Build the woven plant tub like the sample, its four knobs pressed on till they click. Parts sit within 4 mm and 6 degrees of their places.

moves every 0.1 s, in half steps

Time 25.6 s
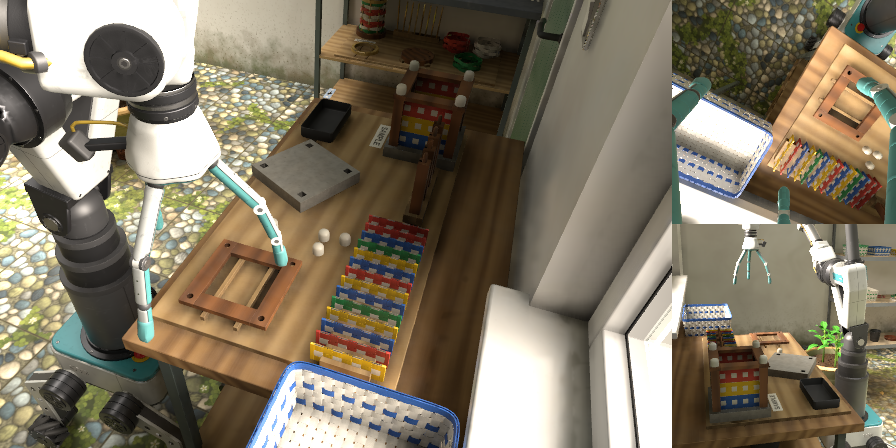C542 R465610349500600500533500594175t500404700i583548700m417548700e379527327

R498498503t500502500i498499500m502499500
Rt500507500i493496501m507496501
Rt500525505i477487506m523487506
Rt500529506i475486506m525486506
Rt500529504i475485504m525485504
Rt500520501i475485502m525485502
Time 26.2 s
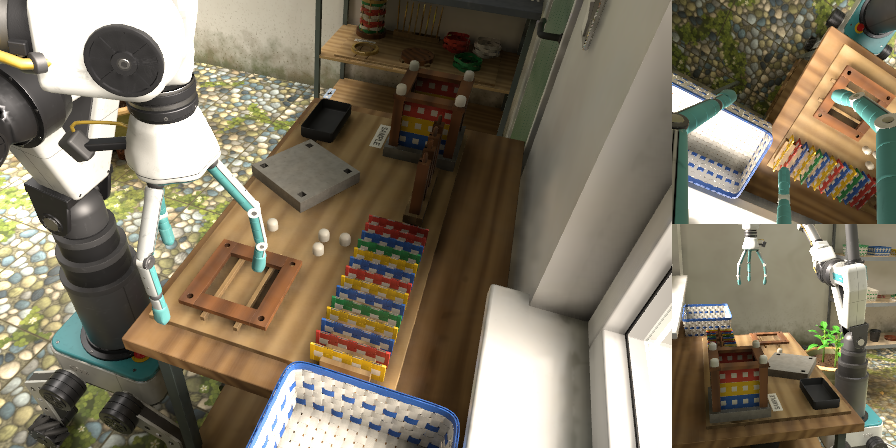C542 R465610349500600500533500594116t500436705i556532706m444532706e379527327

Rt500514499i475485500m525485500
Rt500512498i475486499m525486499
Rt500510497i477487496m523487496
Rt500510497i482490496m518490496
Rt500510496i487493495m513493495
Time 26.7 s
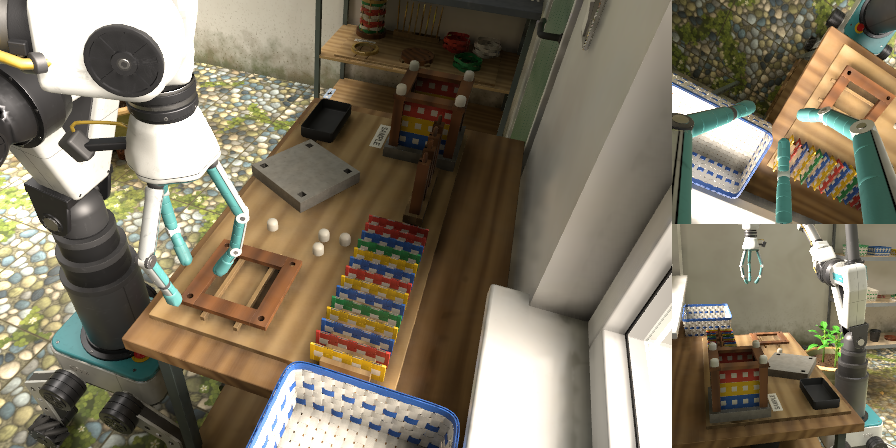C542 R465610349500600500533500594049t500456703i521512704m479512704e379527327

hold
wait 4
R498496503
R497494505
hold
hold
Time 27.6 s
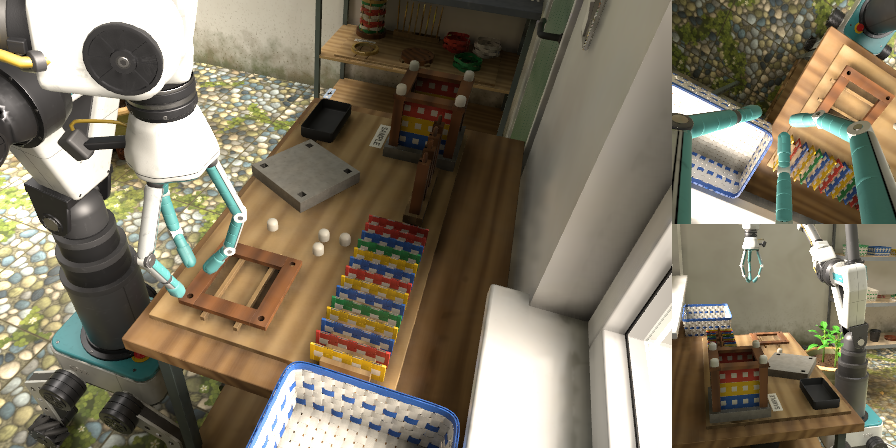C542 R465610350500600500533500594029t500465699i512507700m488507700e379527327

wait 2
R499498502
R497498501
R497498498 B500501501
R496498495 B500503502
R494498494 B500504503
R492496493500502500500 B500504503
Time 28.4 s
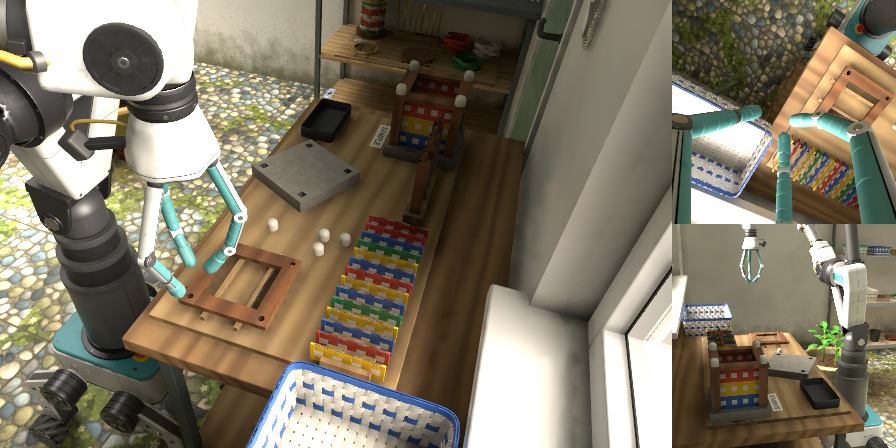C542 R465610350500600500532500595029t500465699i512507700m488507700e379527328

R490496489 B500504503
R489498484 B499505504
R486498480498502499500 B499505504
R486498480498502499500 B500506505
R483496478498504499500 B500507505
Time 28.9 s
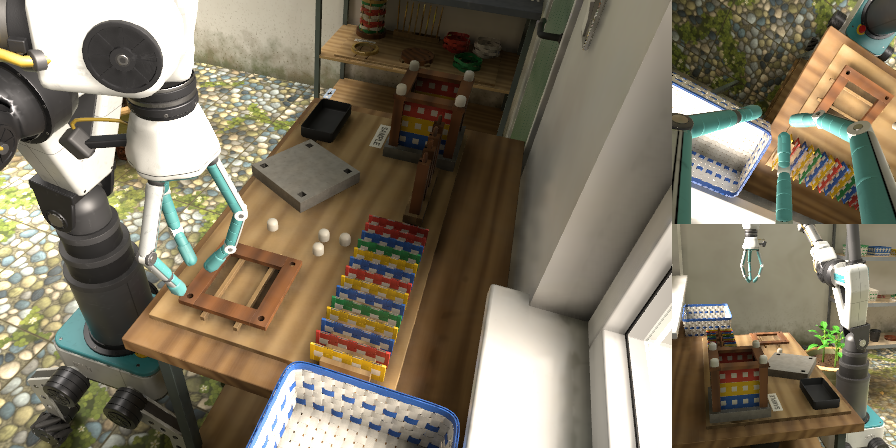C542 R465609350500600500532500595029t500465699i512507700m488507700e378528329

R483498474 B499508506
R483496474500504500500 B499509507
R480496472500504500500 B500509507
R480498467 B500510507
R477498465499504502500 B499510508
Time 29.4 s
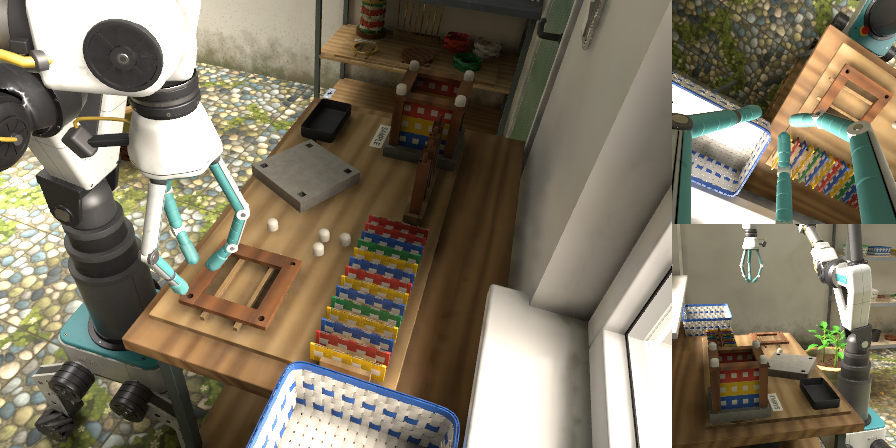C542 R466610350500600500532500595029t500465699i512507700m488507700e378531331

R474496461500504500500 B499511509
R473498463500504500500 B499511509
R474498459500504500500 B499512509
R473498456497506501500e469532477 B499512510
R471498455497506501500 B499513510
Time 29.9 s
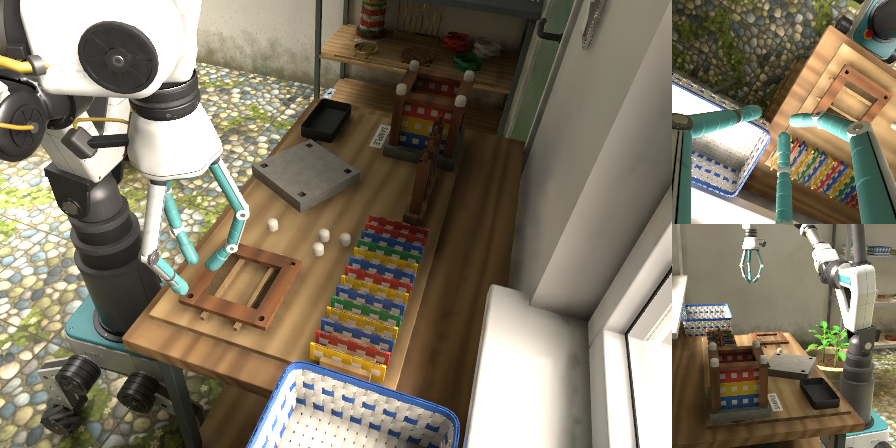C542 R465609351500600501532499595029t500465699i512507700m488507700e377535333

R469498454499506502500 B499514510
R470498452500506500500 B499514511
R469496451500506500500 B500515511
R468498448498506499500 B499515512
R466498444499506502500 B499515512
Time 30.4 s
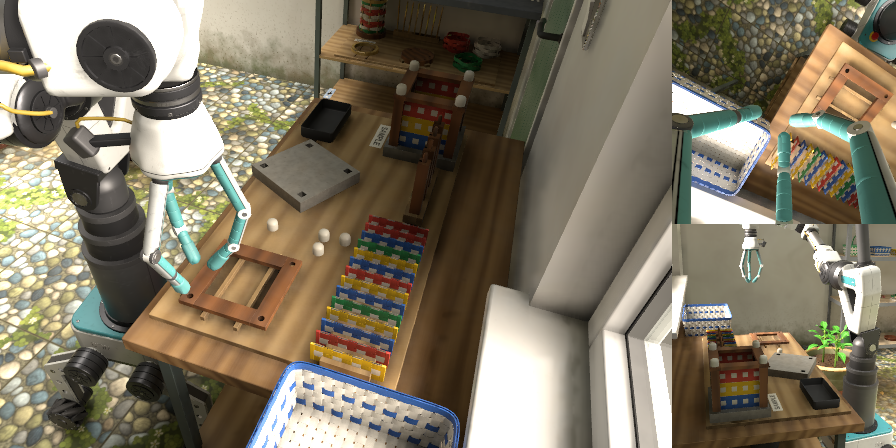C542 R466610351500600501532500595029t500465699i512507700m488507700e377541337

R465496446499506502500 B499515512
R463496441500506500500 B499516512
R465498442500506500500 B499517513
R462498442498506499500 B499517513
R462498442497508501500e467544480 B499517513
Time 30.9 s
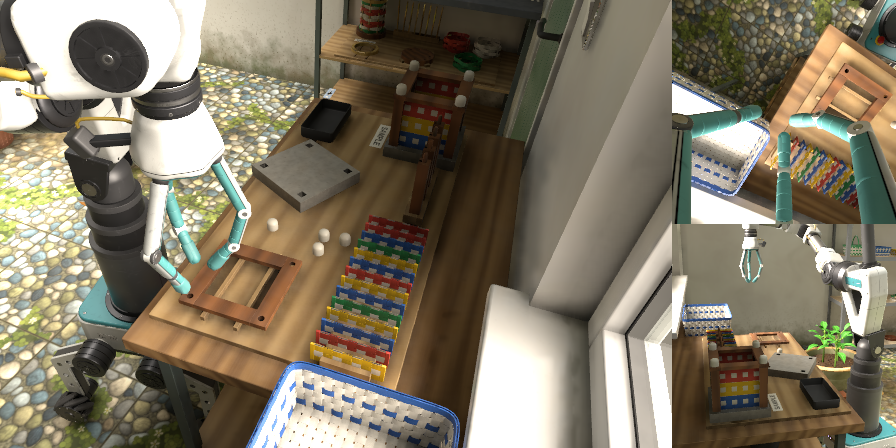C542 R466609351500600501532499595029t500465699i512507700m488507700e377548342

R463498438497508501500 B499517514
R461498437499508502500 B499518514
R461498437499506502500 B499518514
R459496436500506500500 B498518514
R459496436500508500500 B498518514
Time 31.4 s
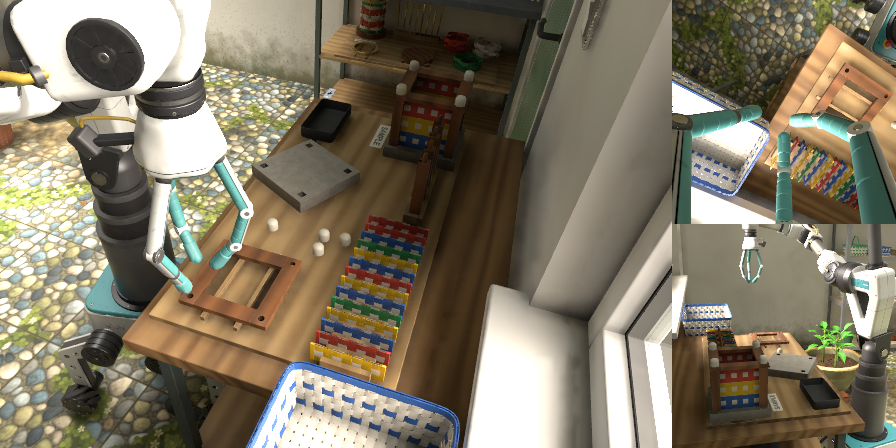C542 R466610351500600500532500595029t500465699i512507700m488507700e379555348

R458498433e470536491 B499518514
R460498434497508501500e474530494 B499518514
R460498434497508501500e473528495 B499518514
R458496433497508501500 B499519514
R457496435499508502500 B499519514
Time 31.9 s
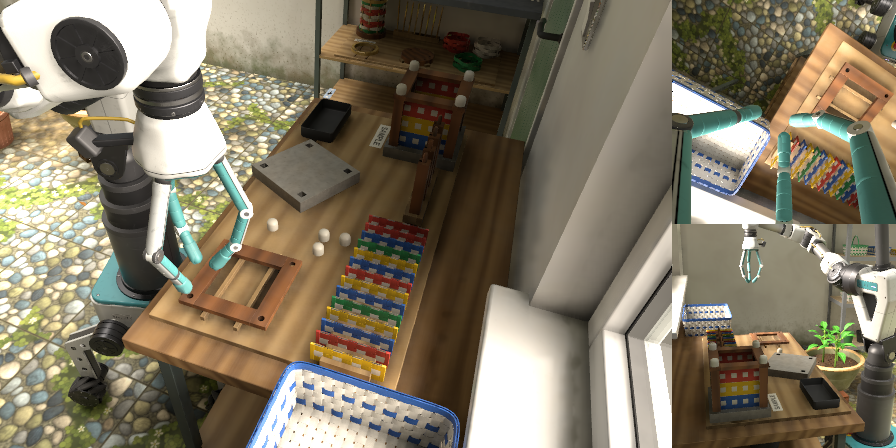C542 R466609351500600500532500595029t500465699i512507700m488507700e380560356

R460498434499506502500 B499519514
R459498436500508500500 B498518515
R458498433500508500500 B499518515
R458498433498508499500 B499518514
R458496433497508501500e480508502 B499518514
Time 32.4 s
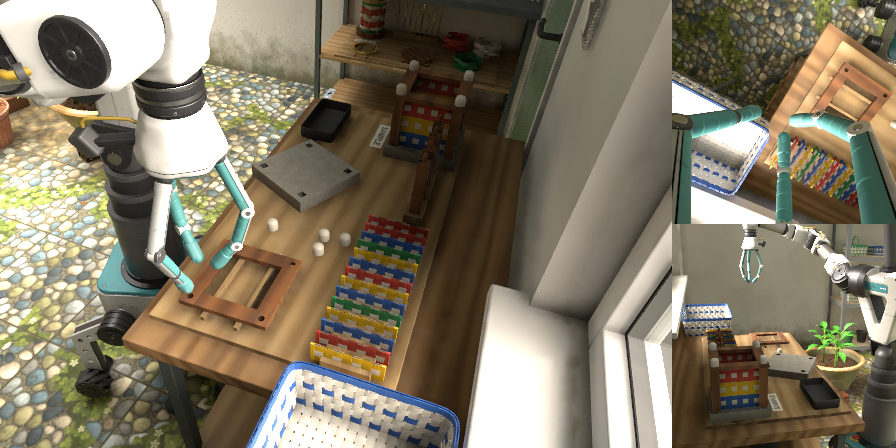C542 R467610351500600501532499595029t500465699i512507700m488507700e382561366

R460496434 B498518514
R459496436500506500500 B499518514
R461498437500506500500 B499518513
R461498437500508500500 B499517513
R460498439497508501500 B499517513
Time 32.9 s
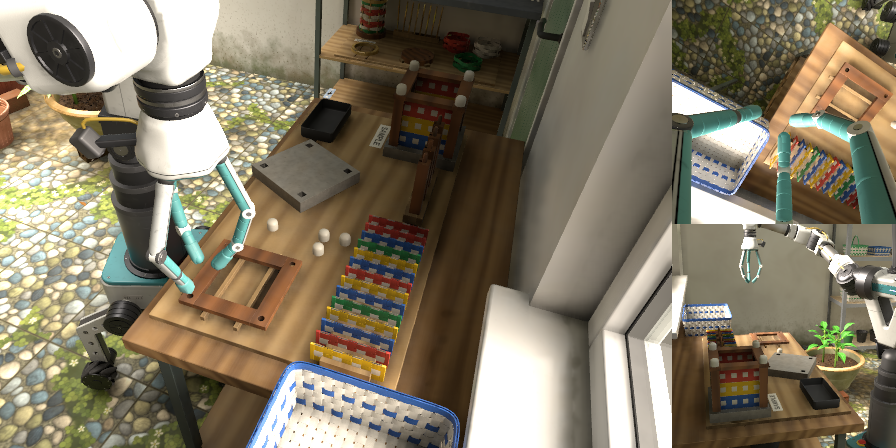C542 R467610351500600501532499595029t500465699i512507700m488507700e384562376

R460496439497508501500 B499517513
R463498441 B499516513
R464496443500506500500 B498516513
R464496443500506500500 B499516512
R464498443500506500500 B499515512
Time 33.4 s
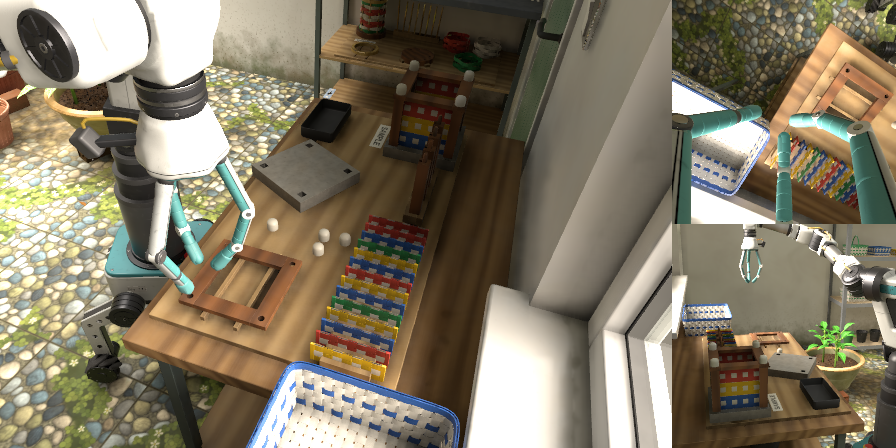C542 R466610351500600501531500595029t500465699i512507700m488507700e387561386

R466496447498506499500 B499515511
R466498447498506499500 B499514511
R466498447498506499500 B499514511
R469496451500506500500e510510494 B499513511
R470498452499506502500e513512494 B499513510
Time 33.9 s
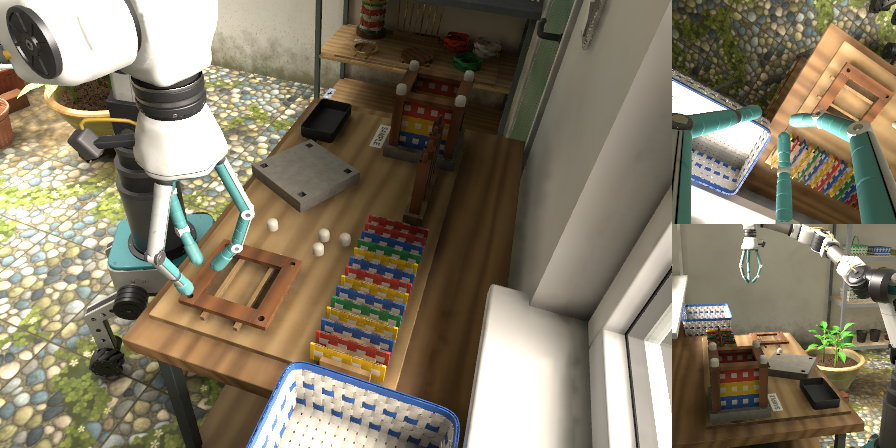C542 R466610351500600500532500595029t500465699i512507700m488507700e390561393

R470496456500506500500 B499513509
R472498458 B499512509
R473498460500504500500 B499511509
R474498461499504502500 B500511509
R476498462499504502500 B500510508
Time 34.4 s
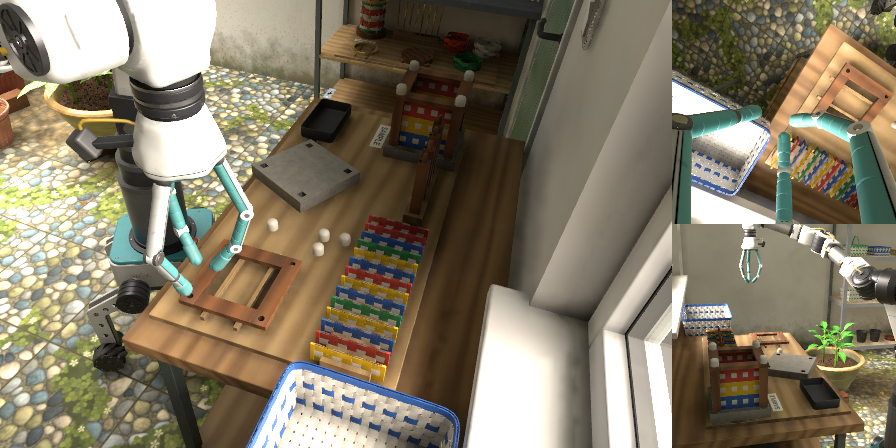C542 R466610350500600501532499595029t500465699i512507700m488507700e395562399

R478496466498504499500 B500510507
R477496468498504499500 B499509507
R478498471498504499500 B499508507
R480498474 B499507506
R482498475500504500500 B500507505
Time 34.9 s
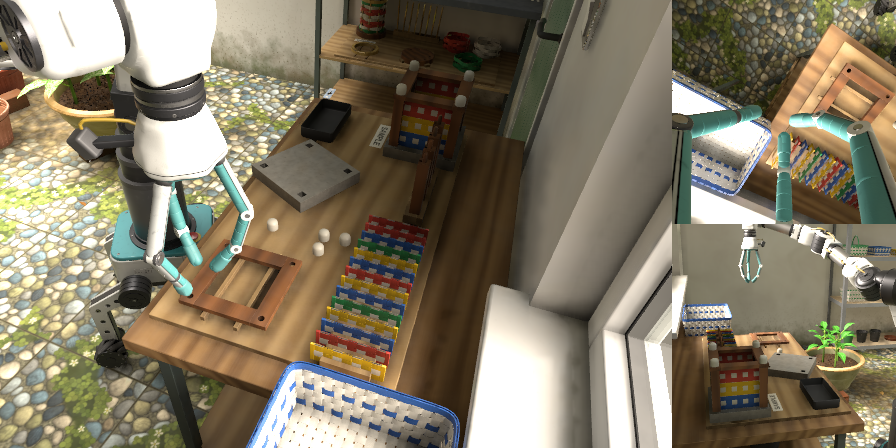C542 R466609350500600500532500595029t500465699i512507700m488507700e398562404

R484498476 B500507505
R485496482 B500506505
R486496485500502500500 B500505504
R488496486 B500504503
R489498487 B499503502
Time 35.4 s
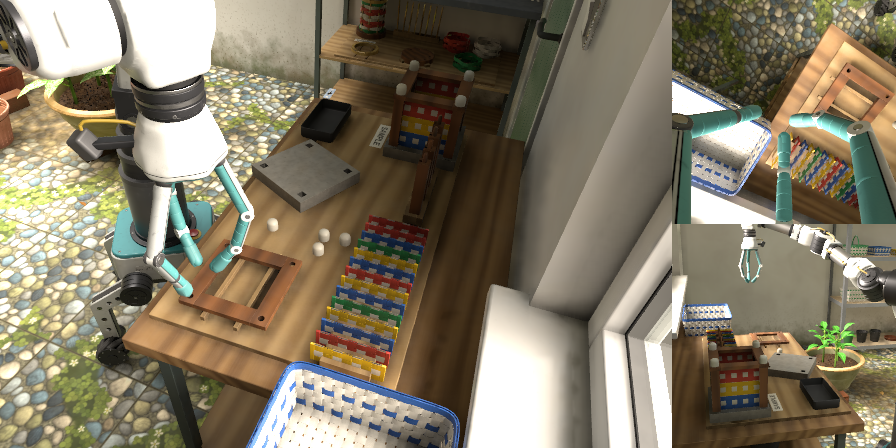C542 R466609350500600501532500595029t500465699i512507700m488507700e401562407

R490498489498502499500 B499503502
hold
R492498498 B500501501
hold
R496498500
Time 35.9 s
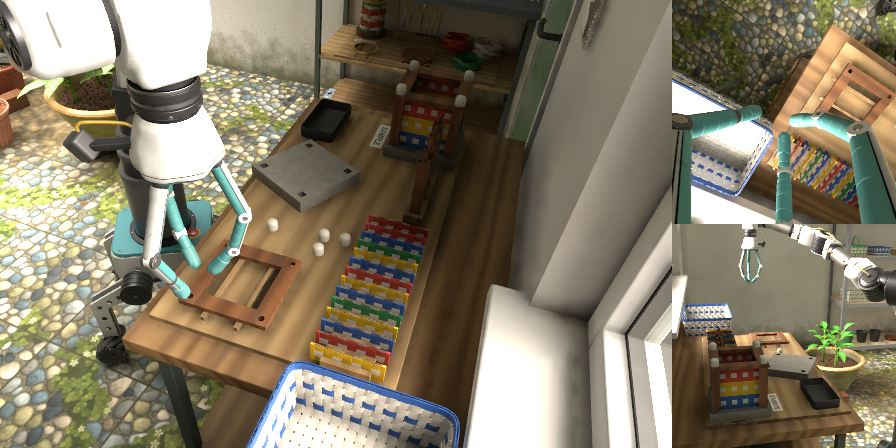C542 R466610349500600500532500595029t500465699i512507700m488507700e401562408

hold
hold
hold
R496488502
R500480507500498500500e519488504
R514484527500490500500e512482507
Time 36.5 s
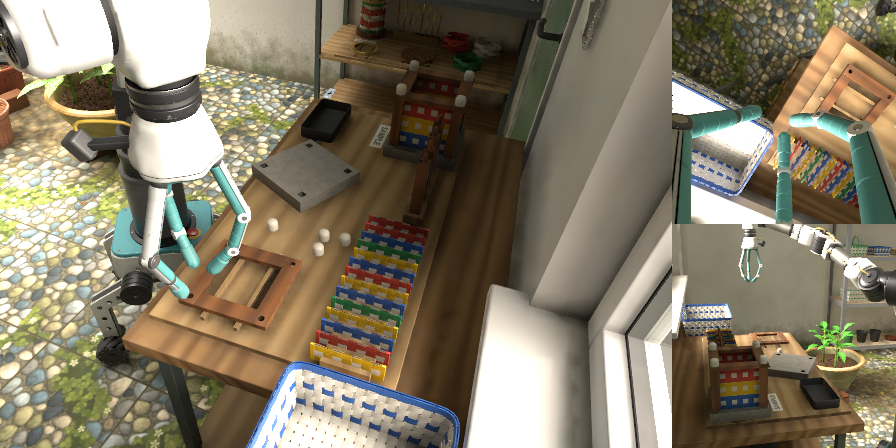C542 R466609349500600500532500595029t500465699i512507700m488507700e402562408

R535496551500478500500
R562510584498464499500
R582518608499452497500
R598522628499444497500
R605524640501438498500
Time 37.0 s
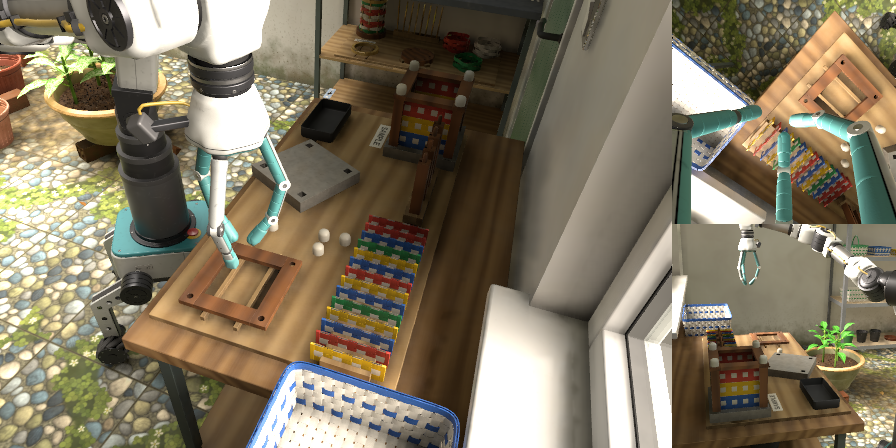C542 R478610364500600499509501600029t500465699i512507700m488507700e402559409

R609526645501436498500
R610526647501436498500
R611526646501436498500e573530490
R611526646499436497500e584532492
R609526645499436497500
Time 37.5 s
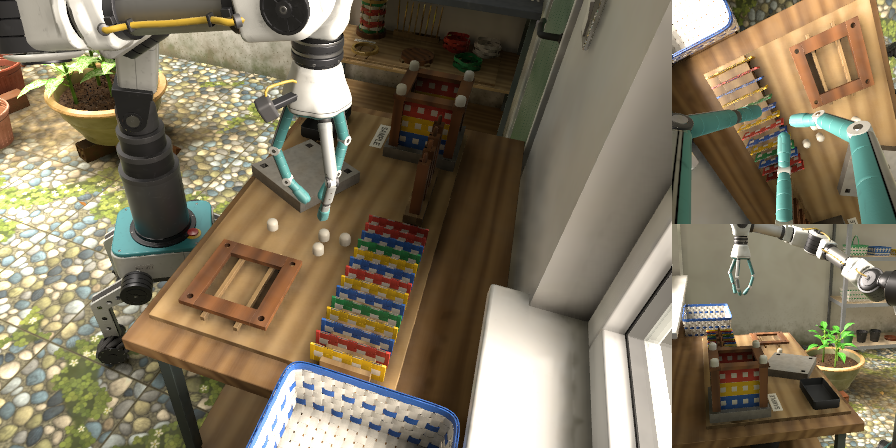C542 R500616392501600499466501594029t500465699i512507700m488507700e413562408

R609526645499436497500
R606526643501436498500
R605526640501436498500
R608526639501436498500
R609526642499436497500
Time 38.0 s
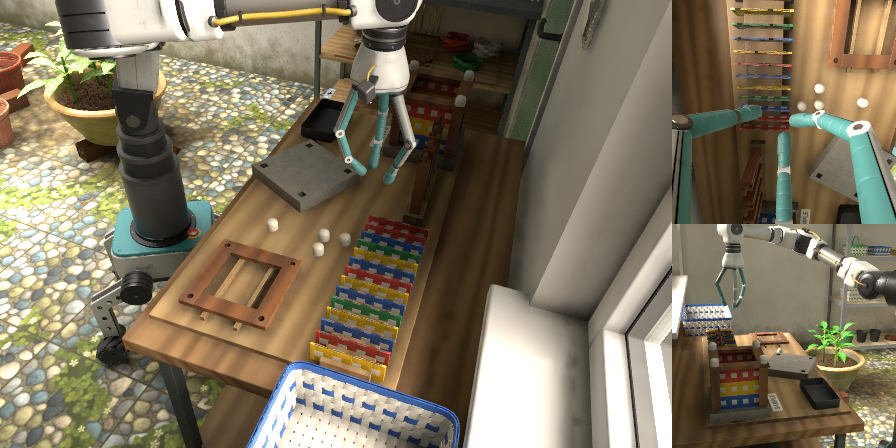C542 R522622420501600499429501570029t500465699i512507700m488507700e432560413

R609526642499438497500
R604526637499440497500
R590520619502448497500
R573516597502458497500
R548516564502472497500
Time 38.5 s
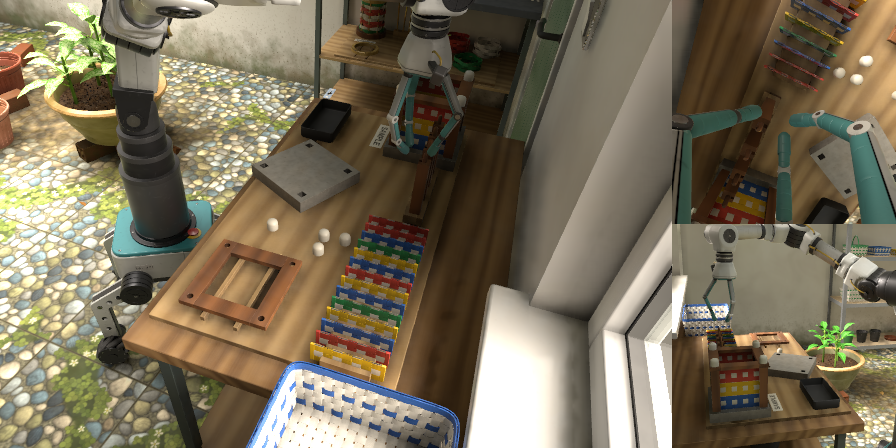C542 R541627445501600499408502538029t500465699i512507700m488507700e452551426

R524516533
R508514514
R500506504
hold
hold
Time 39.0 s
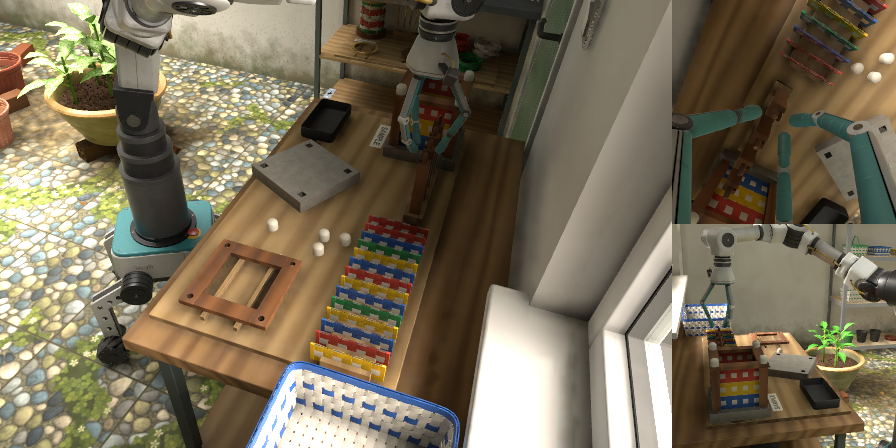C542 R545630450502600499405503532029t500465699i512507700m488507700e455551428

hold
R497514501
R500532500
R500546500
R500548500
R499544502
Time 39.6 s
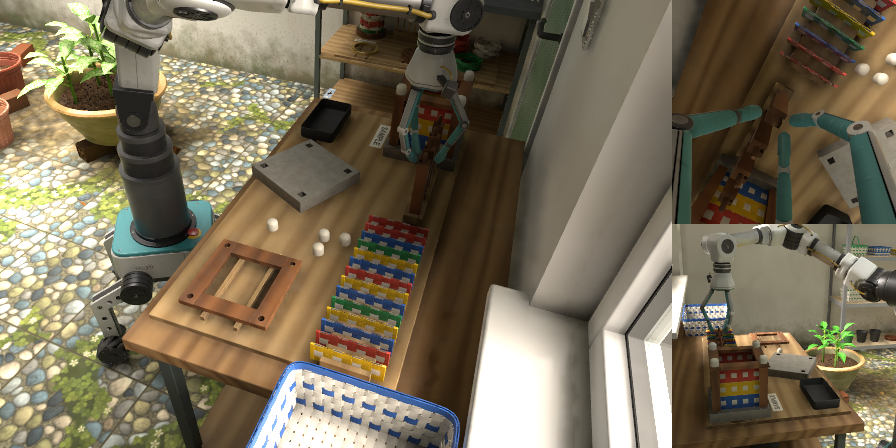C542 R545636449502600500405502532029t500465699i512507700m488507700e456553428

R500536500
R502524501
R500512500
R499502502
hold
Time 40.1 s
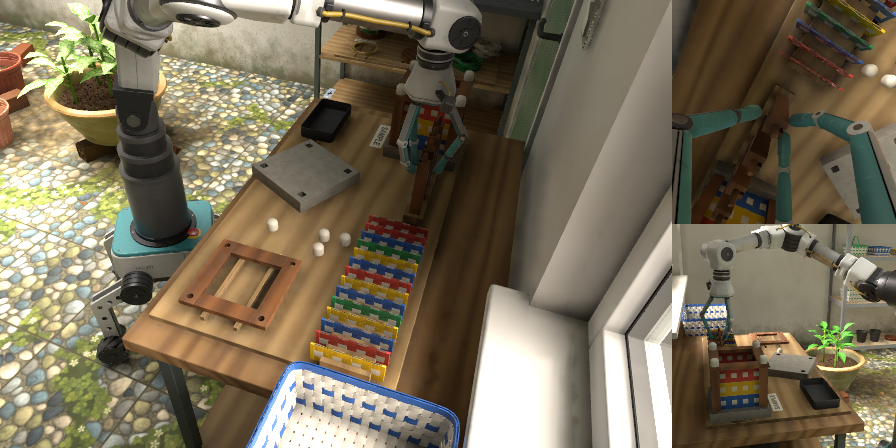C542 R546641449502600500405502532029t500465699i512507700m488507700e457555427

hold
Rt500513501i496497500m504497500
hold
Rt500510500
Rt500507499i497498499m503498499
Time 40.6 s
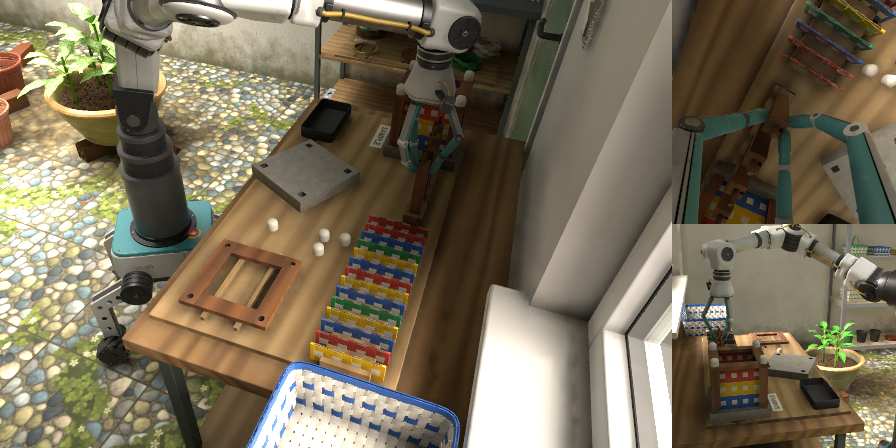C542 R546641449503600500405503532019t500474700i509506700m491506700e457555427

Rt500510497i496496498m504496498
Rt500513496i494494497m506494497
Rt500514496i494492497m506492497
Rt500515496i493490496m507490496
Rt500516496i493488496m507487496
hold
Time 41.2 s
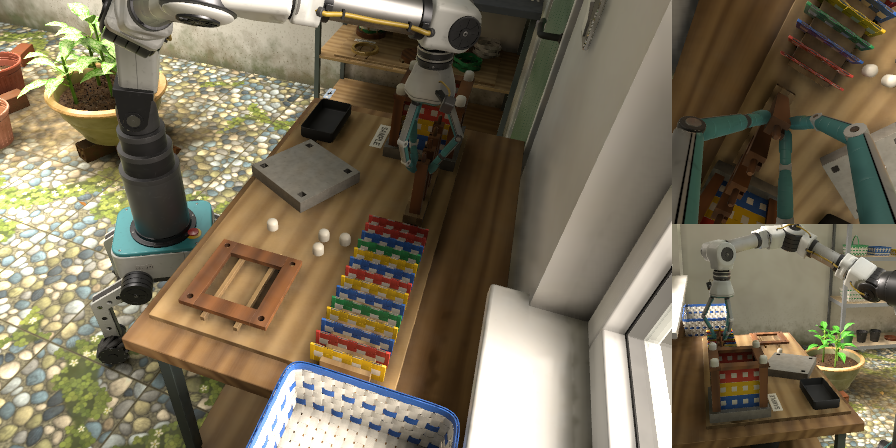C542 R546641449503600500405503532016t500477700i508507700m492507700e457555427

hold
R496486502
R496474502
R497460501
R496448502
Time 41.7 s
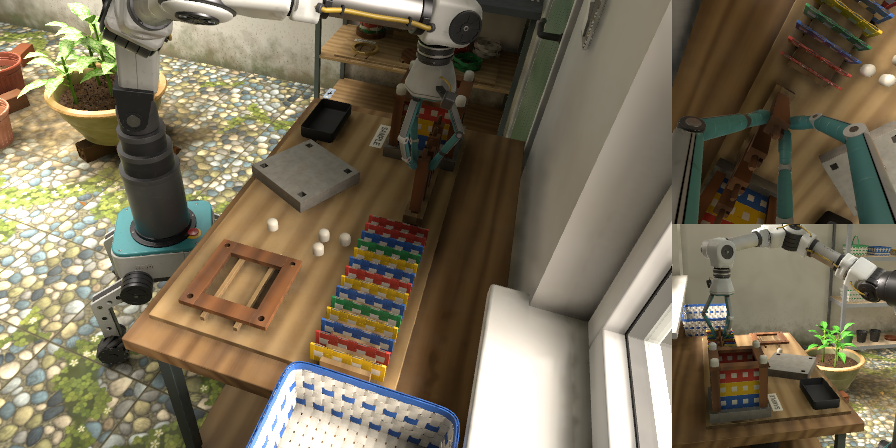C542 R546638449503600500405503532016t500476700i508506700m492506700e456554428

R493426508500494500500
R488402512499486502500e494478510
R479372520499474502500
R470362526499462502500
R454388545499438502500
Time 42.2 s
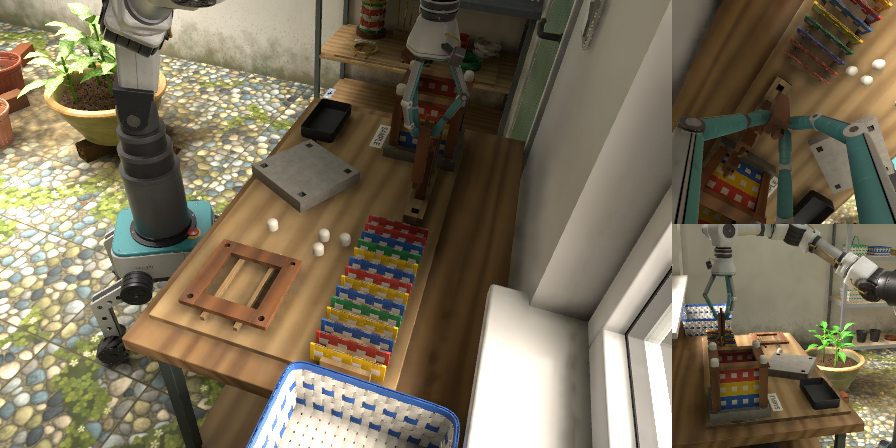C542 R543620451502600500402502521016t500476700i508506700m492506700e454548430

R439432559499416502500
R426478572499396502500
R421508578499386502500
R417522581499382502500e478532466
R417530581499380502500e485538467
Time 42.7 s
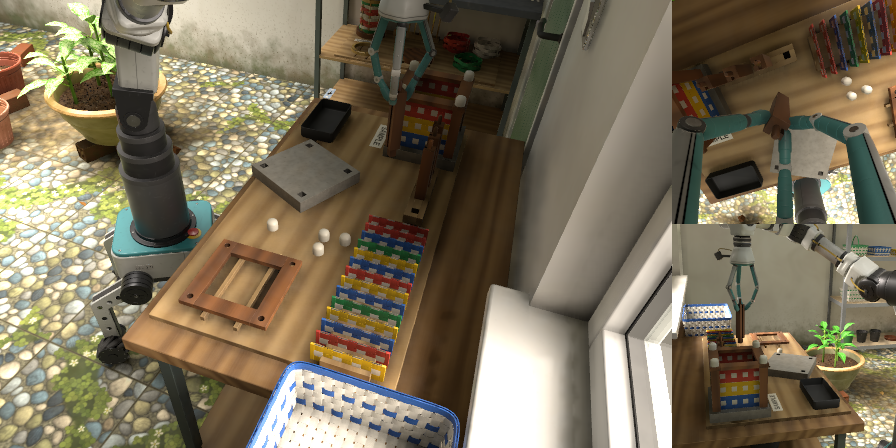C542 R530613464501600500410501456016t500476700i508506700m492506700e448547426

R416532582501380503500e490538471
R416532582501380503500e494536475
R416530582501380503500
R416532582501380503500
R418532582502380501500
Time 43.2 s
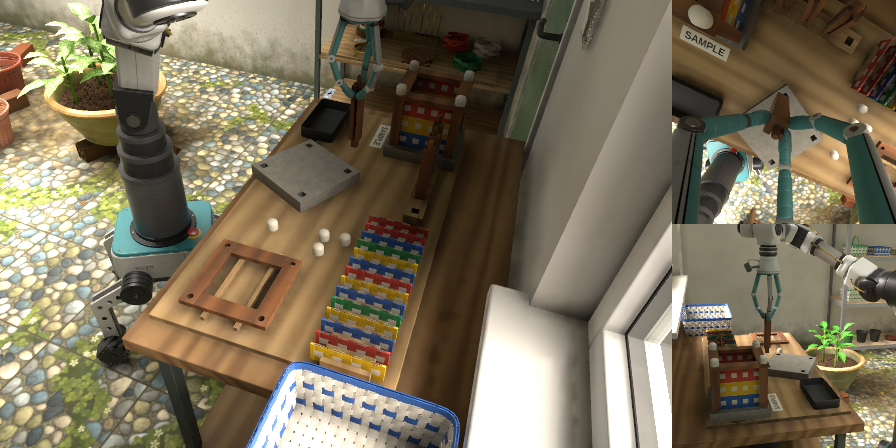C542 R514620480500600500471500404016t500476700i508506700m492506700e446553422

R418532582503380502500
R417530581503382502500
R420530580503384502500
R427526571503398502500
R442524558503418502500e516514500
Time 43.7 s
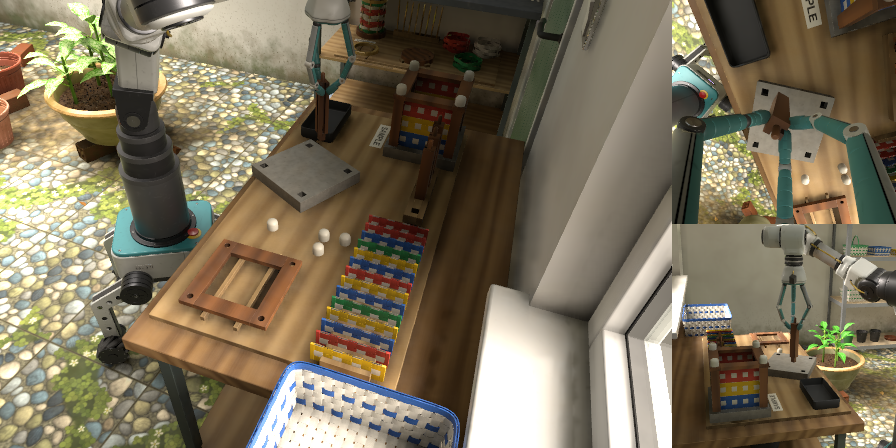C542 R498627495499600501548501412016t500476700i508506700m492506700e448554422

R461522537502446501500
R479524520
hold
R496508502
R497502501502500501500
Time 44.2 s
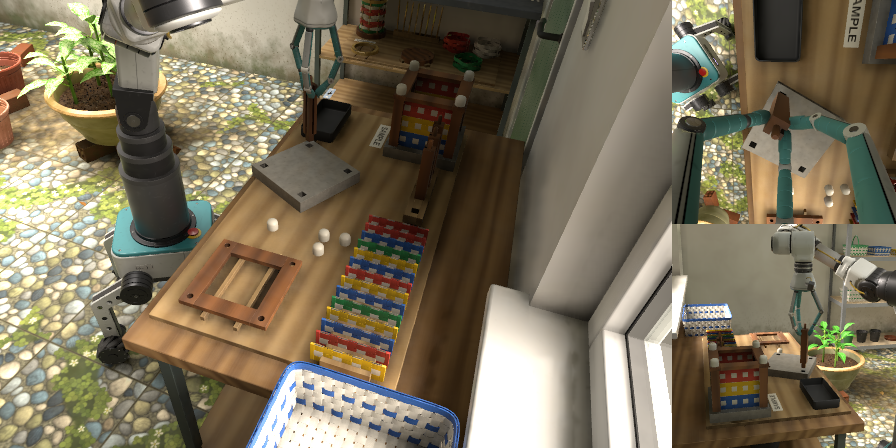C542 R493631500498600501567502426016t500476700i508506700m492506700e450555423

hold
hold
hold
R498498503498500499500
R497498505
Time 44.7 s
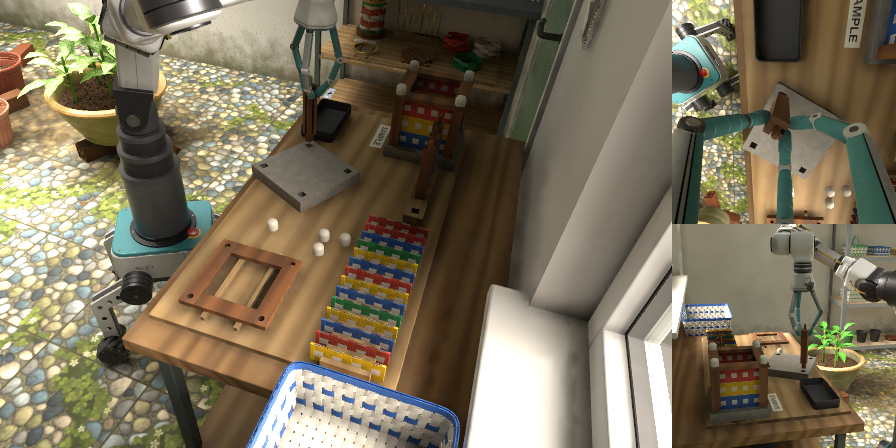C542 R493631500497600501567503426016t500476700i508506700m492506700e450556422

R497502505497498498500
R497506505
R496510502
R496512502
R497512501
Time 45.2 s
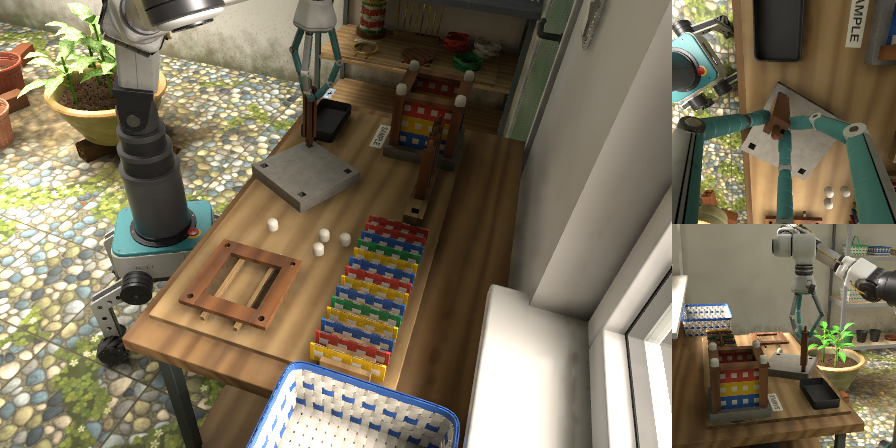C542 R493633500498600500568501427016t500476700i508506700m492506700e451555423

R499514502
R499514502
R499514502
R496512502
R496512502
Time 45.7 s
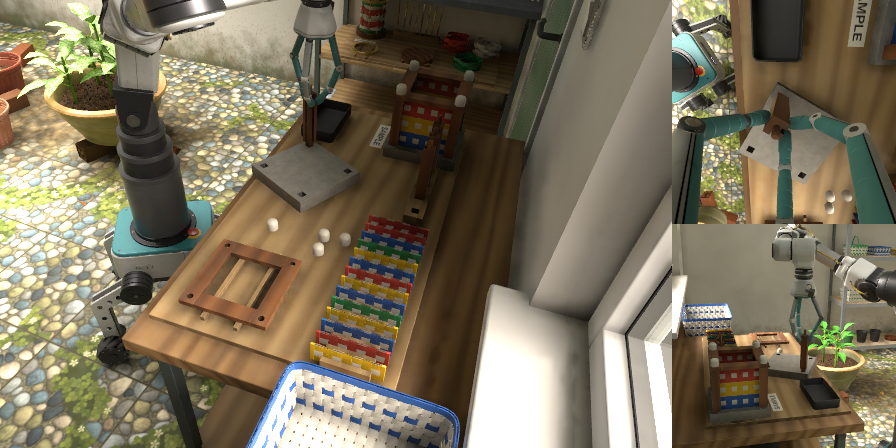C542 R493637500498600500568501427016t500476700i508506700m492506700e451556423

R498512503
R499514502
R499512502
hold
hold
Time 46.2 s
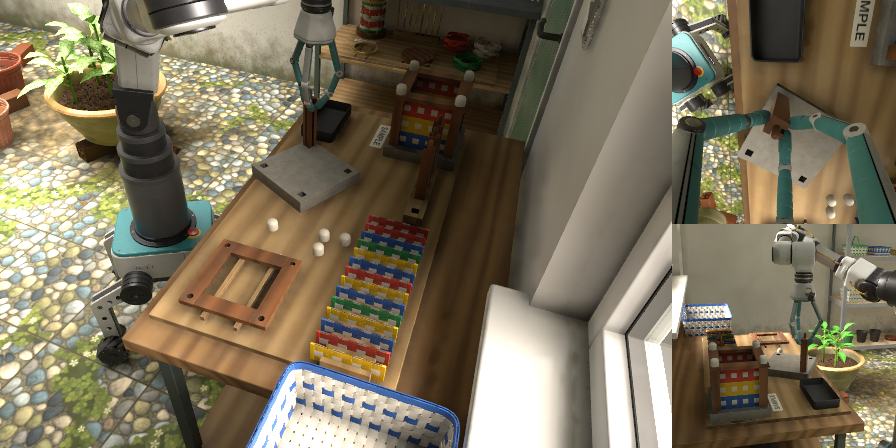C542 R493639500498600500568501427016t500476700i508506700m492506700e452557423

hold
hold
Rt500484500i504502500m496502500
Rt500484499i505503500m495503500
Rt500485499i507505500m493505500
Rt500492499i503502500m498502500
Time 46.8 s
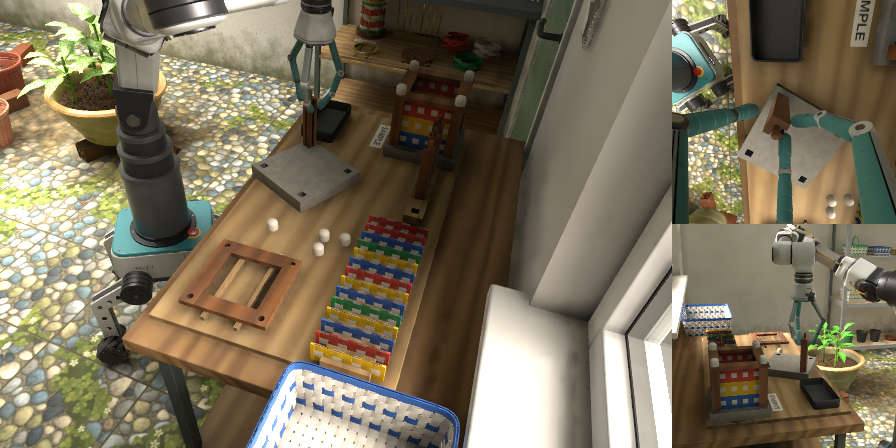C542 R493639500498600500568501427035t500460699i513509700m487509700e452557423

Rt500501500i499499500m501499500
Rt500504501i498497500m502498500
Rt500505501m501498500
hold
Rt500502500
Rt500501500
hold
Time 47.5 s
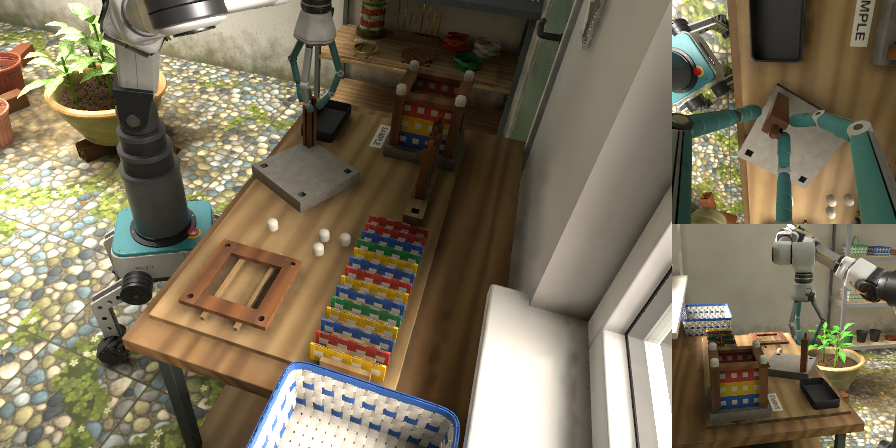C542 R493639500498600500568501427029t500464700i512507700m488507700e452557423

hold
R497496501
R500494500
R500486500
R500476500
R499450502
R504428498
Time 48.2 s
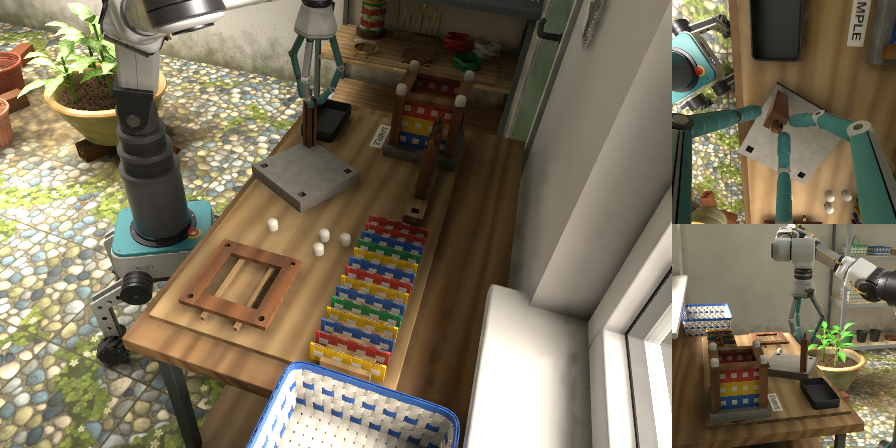C542 R494635500498600500568501427029t500464700i512507700m488507700e451556423

R526420483500494500500
R555432463500488500500
R592456436500478500500
R623480415500472500500e520524498
R642496403500466500500
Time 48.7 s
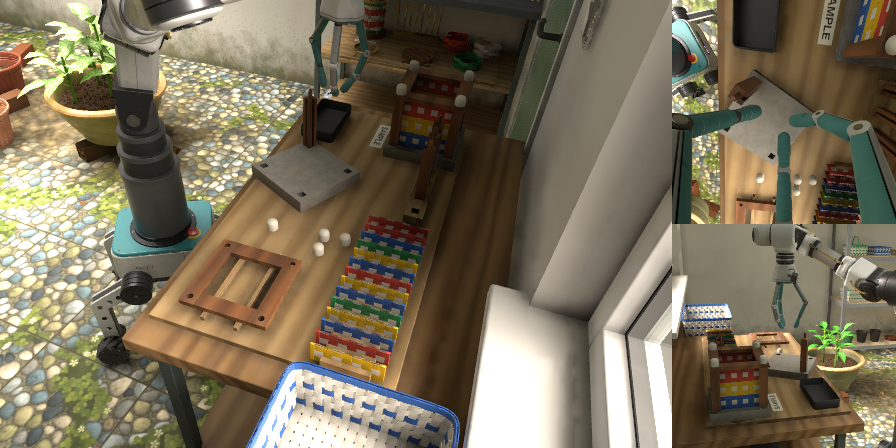C542 R509625490498600501576502435029t500464700i512507700m488507700e450555423

R649502396500464500500
R651504395498464499500
R649502396499464497500
R647502399499464497500
R638504405499466497500
